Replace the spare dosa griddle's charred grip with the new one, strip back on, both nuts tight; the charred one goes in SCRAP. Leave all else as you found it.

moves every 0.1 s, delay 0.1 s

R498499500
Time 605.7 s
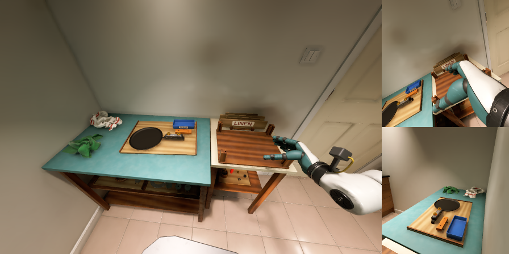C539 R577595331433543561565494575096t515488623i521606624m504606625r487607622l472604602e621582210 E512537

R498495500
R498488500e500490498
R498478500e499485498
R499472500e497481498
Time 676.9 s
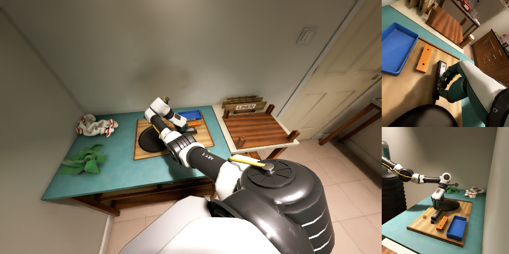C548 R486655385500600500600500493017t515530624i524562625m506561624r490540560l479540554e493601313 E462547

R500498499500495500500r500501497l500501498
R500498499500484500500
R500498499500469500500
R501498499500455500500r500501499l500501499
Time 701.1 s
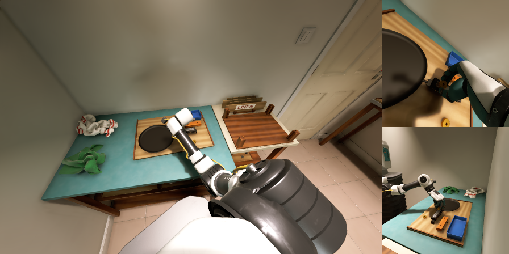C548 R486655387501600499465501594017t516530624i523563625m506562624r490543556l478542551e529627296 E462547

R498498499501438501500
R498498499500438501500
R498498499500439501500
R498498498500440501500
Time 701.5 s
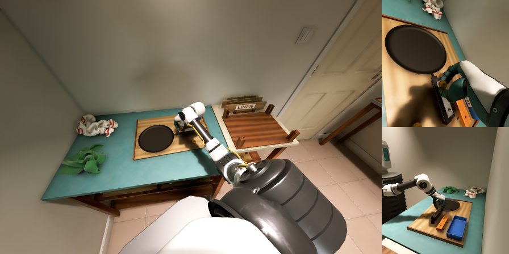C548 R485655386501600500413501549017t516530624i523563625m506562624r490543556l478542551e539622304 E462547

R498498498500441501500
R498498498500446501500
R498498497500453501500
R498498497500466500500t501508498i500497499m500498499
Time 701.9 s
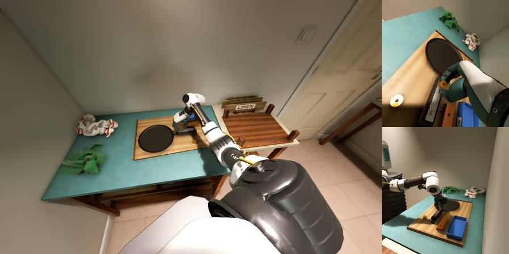C548 R485654386500600500404500471017t515530624i523563625m506562624r490543556l478542551e530608320 E462547

R498498497500480500500t500501500i500499500m500499500
Rt500498500i500502500m500502500
R499498497500501500500t500497499i500505500m500505500
R500498498500510499500t500497499i500506500m500506500
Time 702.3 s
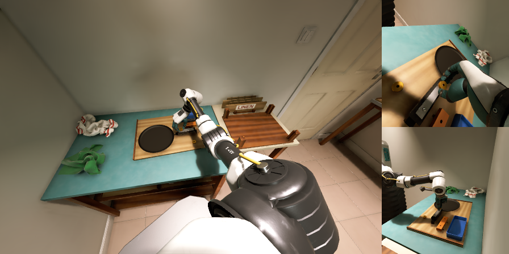C548 R485654386499600500411499454021t516527624i523564625m506563624r490543556l478542551e525604323 E462547

R501498499500521499500
R501498499500534499500
R501497498501546500500r500499502l500499501
R501497498501554500500t500499501i500501500m500502501r500500504l501497503
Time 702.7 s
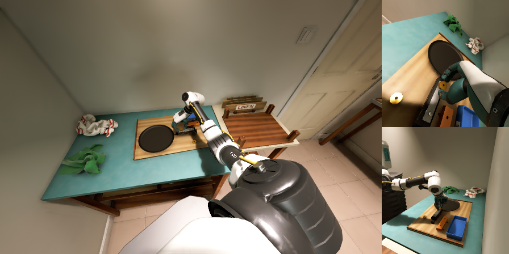C548 R485654386501600500400501493029t516525623i523569625m506568624r490543556l478542551e536612316 E462547

R500497498501557501500r500499504l500499504
R499498498500558501500m500502501r500498507l500499503
R499499498500559501500l501499506
R499499499500560500500r500499504
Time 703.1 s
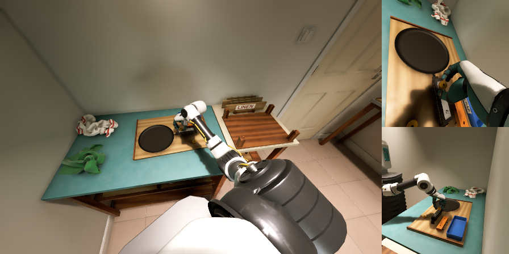C548 R485654386500600500423500563031t515524624i523570625m506570625r490540564l478540556e540623302 E462547

R500499500500561500500r500500502
R500499499500561499500
R500499499500562499500r500500501
R499499499500562499500
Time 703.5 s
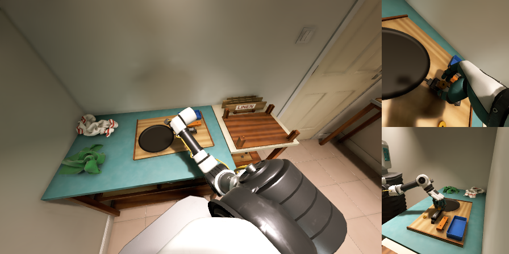C548 R486654386499600500491500600031t515524624i523570625m506570625r490540566l479539559e524628293 E462547

R499499499500561499500
R500499499499561499500
R500498499499561499500
R500498499499562499500
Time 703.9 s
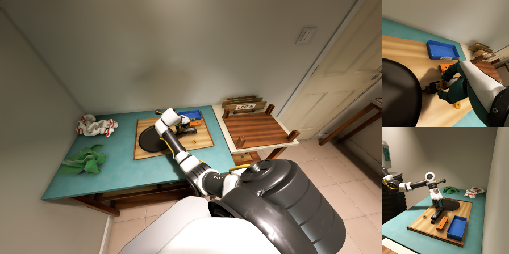C548 R486654386498600500565501576031t515524624i523570625m506570625r490540566l479539559e507622297 E462547

R499498498499562499500
R500498498499558499500t500501500i500501500
R500498498499549499500t500506499i500498500m500498499r500500499
R501498498500537499500t500501500i500500501m499500500r500500501
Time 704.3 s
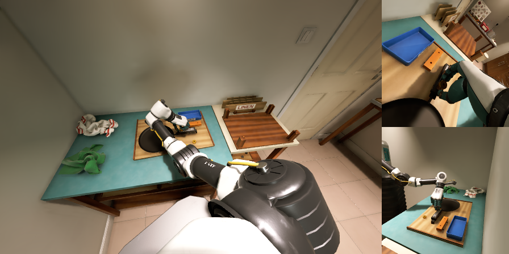C548 R486654386500600500599500510030t515525624i523570625m506570625r490540566l479539559e495607310 E462547

R501498498500520500500t500506499i500497500m500497500r500500499l500500499
R501498498500508500500t501511498i500494499m500494499r500500497l500500498
Rt501516496i499492498m500492498r500500497l501500497
Rt501511497i499496499m500496499r500500497
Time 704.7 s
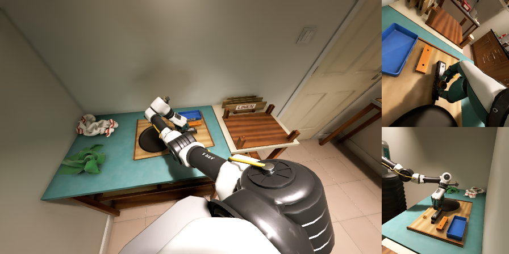C548 R486654386500600500600500492022t516528624i523566625m506565624r490540564l479539558e493601314 E462547

Rt501513496i500498499m500497499r500500497l501501497
Ri500497499
Rt501514496i500494499m500496499r500500497l500500498
Rr500500497l500500498
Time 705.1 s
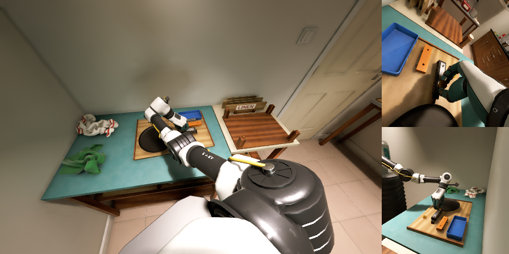C548 R486654386500600500600500492018t516530623i523564624m506563623r490540560l479540555e493601314 E462547

Rt501515496m500496499l500500498
Rr500501497l500501498
hold
R502498499500491500500l500501499
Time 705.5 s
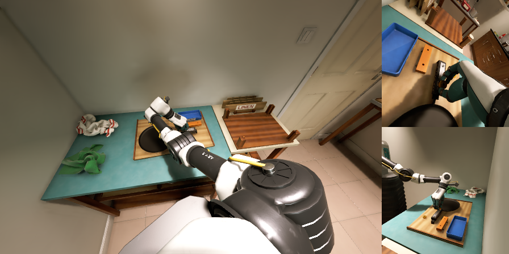C548 R486654386500600500600500492017t516530624i524563625m506562624r490541558l479540552e493601314 E462547

R502498499500479500500r499501499l500501499
R502498499501463500500
R501498500501450500500r500501499l500501499
R501498500501442499500r500502499
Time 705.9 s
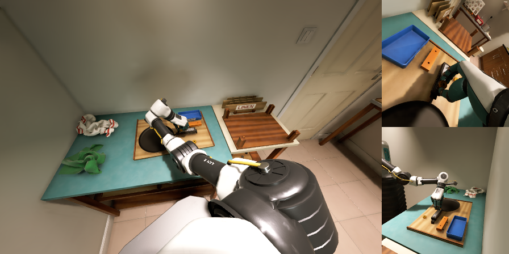C548 R486654386499600500597501523017t516530624i524563625m506562624r490542556l478541551e496608309 E462547

R501498500501440499500
R501498501501440499500
R501498501501439500500
R500498501501439500500
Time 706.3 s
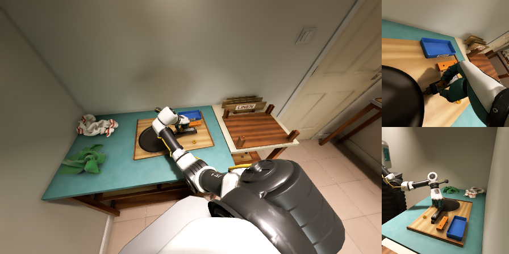C548 R486655386500600499545501589017t516530624i524563625m506562624r490543556l478542551e511624295 E462547

R500498500501439500500
R499498500501439500500
R499498500501439500500
R498498500501439501500
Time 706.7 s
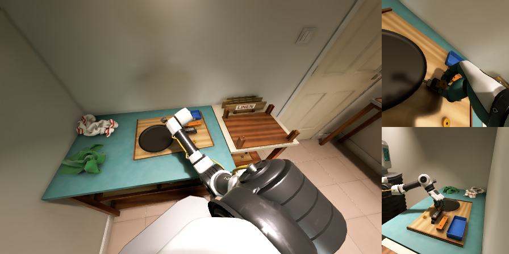C548 R486654387501600499468501595017t516530624i524563625m506562624r490543556l478542551e529627296 E462547

R498498499501439501500
R497498499501439501500
R497498498501440501500
R497498498500440501500
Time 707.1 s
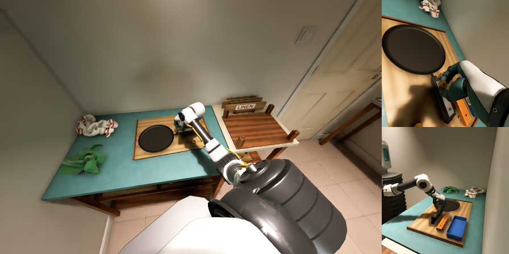C548 R485654386501600500411501545017t516531624i524563625m506562624r490543556l478542551e540620307 E462547

R497498498500440501500
R497498497500447501500
R497498497500456501500
R498497497500472500500
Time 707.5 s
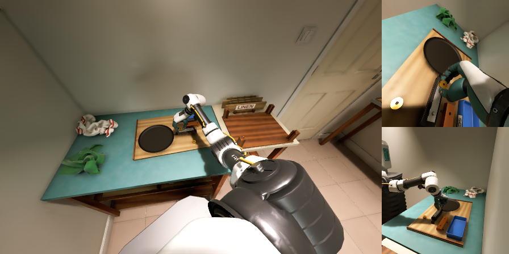C548 R485654386500600500401500483017t515531624i524563625m506562624r490543556l478542551e534612317 E462547

hold
R498496497500497500500
R499495497
R499494497
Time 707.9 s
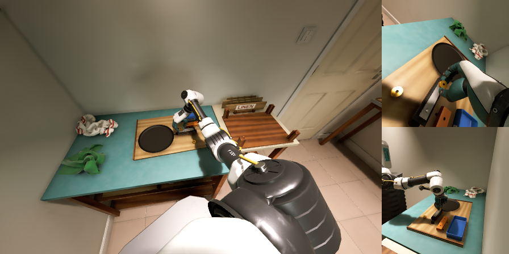C548 R485654386500600500406500465017t515531624i524563625m506562624r490543556l478542551e529607321 E462547

R499496498
hold
hold
hold
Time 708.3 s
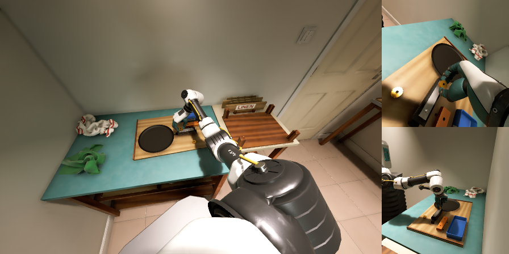C548 R485653386500600500406500465017t515531624i524563625m506563624r490543556l478542551e529607321 E462547

R499493498500503500500
R499489496500505500500
R500488489501508500500
R502493481501510499500t502513496i498493498m500494498
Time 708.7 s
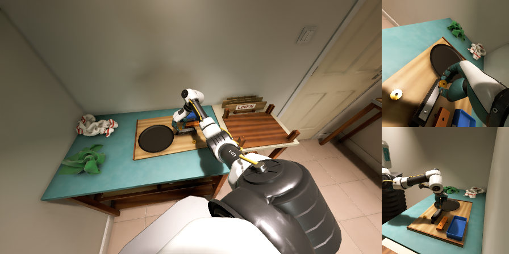C548 R485651384500600500405500470017t516532624i524564625m506563624r490543556l478542551e532608320 E462547

R503497471500513500500
R504500466500516500500
R504506465500517500500
R503511469500518500500
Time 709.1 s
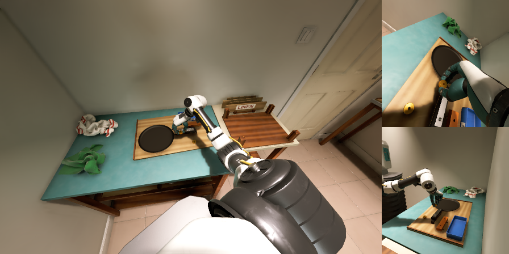C548 R486651373500600501401500489017t516531624i523564625m506563624r490543556l478542551e545617309 E462547

R501518476499518500500
R501522482500517501500
R500526489500515501500
R500525495500513500500
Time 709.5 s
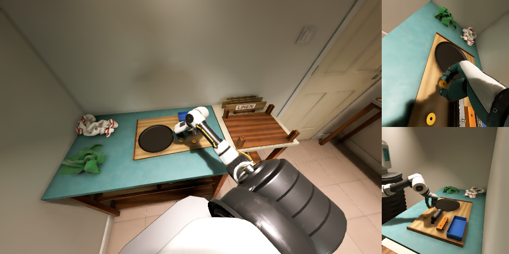C548 R487659366500600500401499512017t516531624i523564625m506563624r490543556l478542551e551623299 E462547

R499521498500510500500
R500514499500507500500t501510497i499495498m500496498
R500507499t500503499i500498499m500499499
Rt500499500i500501500m500501500
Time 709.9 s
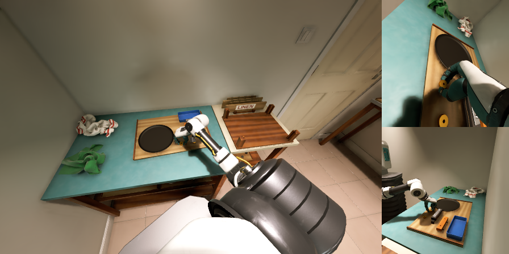C548 R487666366499600500402500522018t516531624i523565625m506563624r490543556l478542551e550625295 E462547

Rt500497500i500503500m500503500
Rt500495500i500505500m500505500
Rt500496500m500504500
Rt500496500i500502500r500499502l500499501
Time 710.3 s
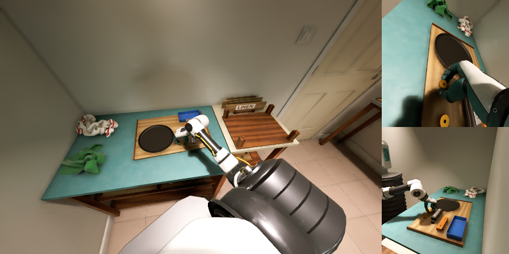C548 R487666366499600500402500522025t516527624i523568625m507567624r490543556l478542551e550625295 E462547

Rt499497500m500502501r500496504l501498505
Rm500502501r500499505l500499504
Ri500501501r500499503l501498504
Rr500501504l500499504
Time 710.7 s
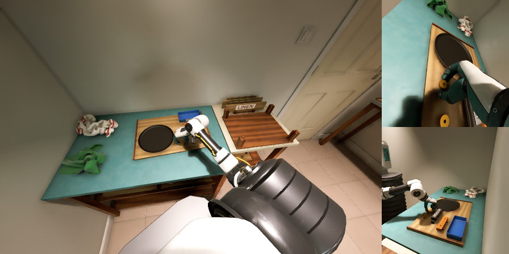C548 R487666366499600500402500522031t516524624i523570625m507570625r490541560l478540555e550625295 E462547

Rl501499504
Rr500501503
Rr500500502
R499495499l500500501
R499490499r500499501
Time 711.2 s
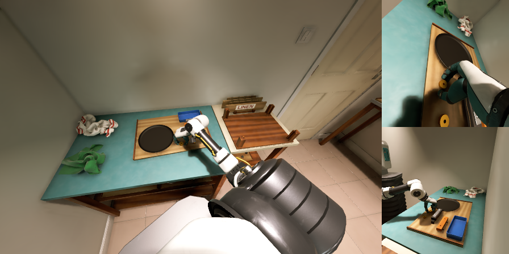C548 R487666366499600500402500522032t515524624i523571626m507570625r490541564l479539559e550625295 E462547

R500482499r500499501
R500474500
R500470502r500499501
R501469504r500500501
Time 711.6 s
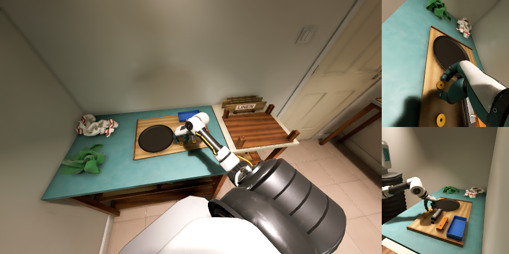C548 R487659366499600500402499522032t515524624i523571626m507570625r490540565l479539559e552623297 E462547

R501474504
R502480504
R500487502
R500493501
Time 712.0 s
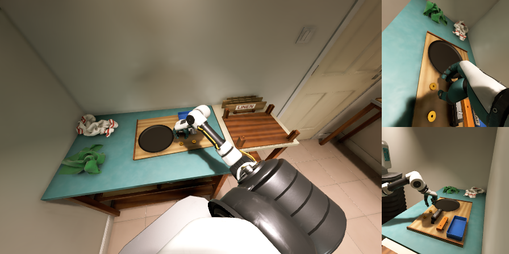C548 R487651368500600500402500522032t515524624i523571626m507570625r490540566l479539559e554621300 E462547

hold
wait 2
Rt499499501i500502500
Rt499491502i499510502m499493496
Rt499479502i496523501m498478478
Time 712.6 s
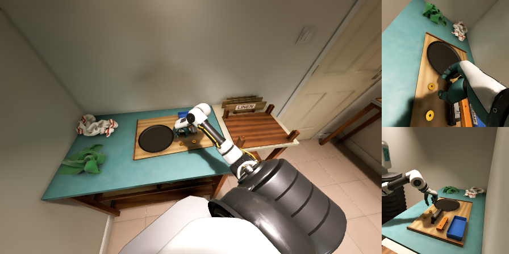C548 R487650368499600500402499522033t515523624i523572626m506570625r490540566l479539559e554620301 E462547

Rt500470499i495529498m499474459
Rt501473497i494524496m502482460
Ri495513497m502497474
Rm500500488
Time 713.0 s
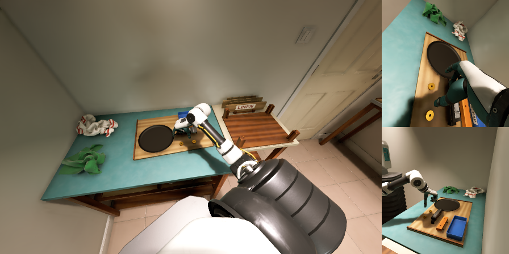C548 R487650368499600500402500522062t515495625i518600625m506543587r490540566l479539559e554620301 E462547

hold
Rm500499497
R500498499500501500500t500515501i500489501
R500497500500502500500t500516501i500489502
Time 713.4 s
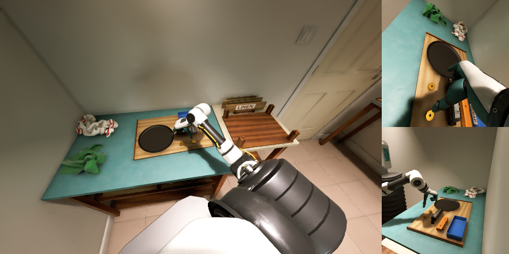C548 R487650368499600500402500522071t515488623i515605624m506544575r490540566l479539559e554620301 E462547

R500497502500504500500t500514499i500487500
R500497503500507501500t500509493i500488490
R501498504500509501500t501511486i500488488
R502498505500511501500t501510484i501489484
